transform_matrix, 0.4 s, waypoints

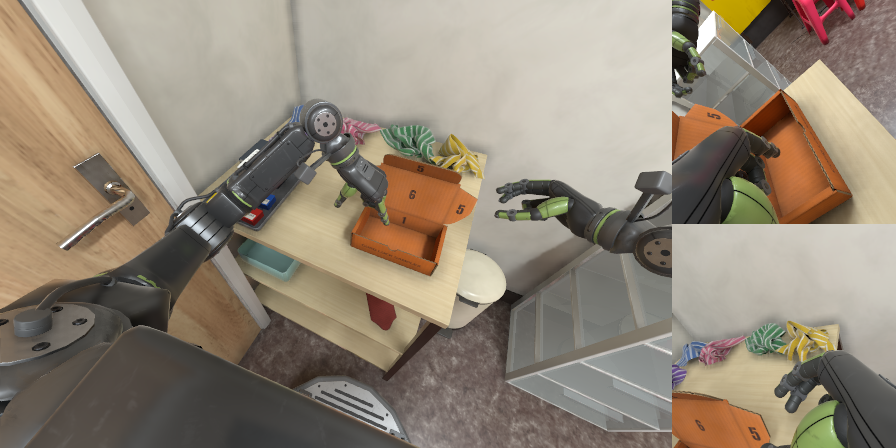R 540 -166 961, 7 85 -53, 100 -9 0, 41, tips 15 17 125, 23 78 127, 6 68 123, -10 40 66, -22 39 60. L 475 104 896, 9 6 -99, 5 100 6, 72, tips 15 12 123, 15 -105 124, 6 -44 74, -10 -40 66, -22 -39 60. Base. Camera 94 25 1336, 59 22 -78, 35 -94 0
right matrix: 0.051 0.996 0.075 0.540 0.527 -0.091 0.845 -0.166 0.849 -0.004 -0.529 0.961; gripper: 0.041; thumb: 0.015 0.017 0.125; index: 0.023 0.078 0.127; middle: 0.006 0.068 0.123; ring: -0.010 0.040 0.066; little: -0.022 0.039 0.060
left matrix: -0.994 0.054 0.094 0.475 0.060 0.996 0.060 0.104 -0.091 0.065 -0.994 0.896; gripper: 0.072; thumb: 0.015 0.012 0.123; index: 0.015 -0.105 0.124; middle: 0.006 -0.044 0.074; ring: -0.010 -0.040 0.066; little: -0.022 -0.039 0.060
base: 0.000 0.000 0.000

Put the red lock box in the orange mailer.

right gripper: 0.070; thumb: 0.015 -0.012 0.123; index: 0.016 0.105 0.123; middle: 0.006 0.044 0.075; little: -0.021 0.039 0.059
left matrix: -0.994 0.054 0.094 0.476 0.060 0.997 0.059 0.104 -0.091 0.064 -0.994 0.896; thumb: 0.015 0.013 0.123; index: 0.015 -0.106 0.124; middle: 0.006 -0.043 0.074; ring: -0.010 -0.040 0.065; little: -0.021 -0.039 0.059
